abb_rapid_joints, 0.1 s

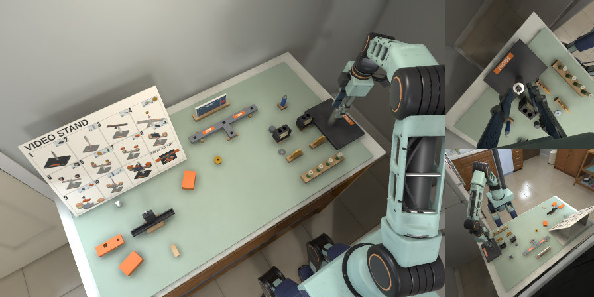R joints 21 39 -21 88 18 55 74, 480 -319 137, 2 2 -100, -85 53 0, 38. Torso joints 377. Base. Camera 169 357 987, 40 -25 -88, -52 -85 0
MoveAbsJ [21.5,39.4,-21.2,88.3,17.8,55.4,73.6], vmax, fine, tool0;
g_MoveTo 37.9;
Set_torso [376.9];
Set_base [0.0,0.0,0.0];

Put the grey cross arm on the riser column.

MoveAbsJ [18.3,37.3,-21.2,87.7,16.5,57.9,75.2], vmax, fine, tool0;
Set_base [-0.1,0.0,0.0];
